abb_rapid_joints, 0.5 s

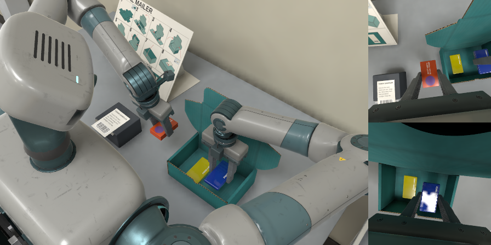R joints 84 20 -107 113 77 -75 94, 483 -30 84, -1 -1 -100, 3 -100 0, 54. L joints 99 42 -122 140 58 -72 105, 460 195 144, 26 0 -97, 0 -100 0, 49. Torso joints 778. Base. Camera -56 -373 1038, 49 45 -75, 67 -74 -1
T_ROB_R: MoveAbsJ [83.6,19.7,-106.8,112.8,76.8,-75.3,93.9], vmax, fine, tool0;
T_ROB_R: g_MoveTo 54.3;
T_ROB_L: MoveAbsJ [98.8,41.7,-121.9,139.6,58.1,-71.6,104.9], vmax, fine, tool0;
T_ROB_L: g_MoveTo 48.7;
Set_torso [778.5];
Set_base [0.0,0.0,0.0];

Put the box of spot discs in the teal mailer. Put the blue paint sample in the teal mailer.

T_ROB_R: MoveAbsJ [77.8,19.0,-109.7,108.4,70.5,-71.8,92.7], vmax, fine, tool0;
T_ROB_R: g_MoveTo 46.3;
T_ROB_L: MoveAbsJ [98.9,41.7,-121.9,139.5,58.2,-71.6,104.7], vmax, fine, tool0;
T_ROB_L: g_MoveTo 42.3;
Set_base [-0.1,0.0,0.0];
